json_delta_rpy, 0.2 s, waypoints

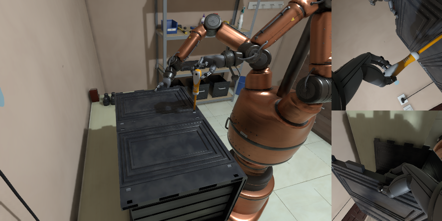R 610 -199 303, 71 70 0, 0 0 -100, 13, tips 12 22 104, 17 47 105, 0 48 104, -11 48 102. L 491 36 500, 80 50 -34, -54 84 -5, 23, tips 12 -20 105, 20 -55 105, 5 -56 105, -8 -36 47. Camera 776 612 788, -21 -78 -59, -97 26 1

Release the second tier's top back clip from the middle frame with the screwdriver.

{"right": {"position": {"x": -0.7, "y": -2.1, "z": -1.8}, "rotation": {"roll": 0.1, "pitch": 0.3, "yaw": -0.1}, "grip": 0.00, "thumb": {"thumb_x": 5.0, "thumb_y": 42.9, "thumb_z": -25.0}, "index": {"index_x": -1.5, "index_y": -26.0, "index_z": -14.9}, "middle": {"middle_x": 3.9, "middle_y": -13.5, "middle_z": -7.8}, "ring": {"ring_x": 1.2, "ring_y": -6.5, "ring_z": -2.9}}, "left": {"position": {"x": -0.3, "y": -0.6, "z": -5.1}, "rotation": {"roll": -0.2, "pitch": 0.1, "yaw": 0.4}, "grip": 0.11, "thumb": {"thumb_x": 3.1, "thumb_y": -26.5, "thumb_z": -8.9}, "index": {"index_x": -1.6, "index_y": 12.7, "index_z": -3.8}, "middle": {"middle_x": -0.3, "middle_y": 12.9, "middle_z": -5.8}, "ring": {"ring_x": 0.0, "ring_y": 0.0, "ring_z": -0.1}}}
